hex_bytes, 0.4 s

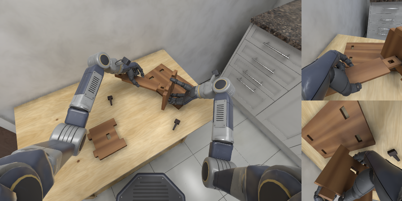R 98 564 434, -91 4 40, 3 100 -2, 96, tips 15 -15 122, 21 108 123, 4 108 125, -12 108 121, -28 103 103. L -56 575 495, 45 87 -21, -37 -3 -93, 31, tips 18 -14 125, 18 -74 125, 6 -45 62, -10 -43 56, -22 -42 51. Base. Head 0 57. Camera 689, 0 84 54, 100 0 0

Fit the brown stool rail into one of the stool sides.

80080080080080080007580080080080080080080080080080080080080080080082A8078177F87DA82BD7D80F801801800800800800800800800800800800800800800800800800800
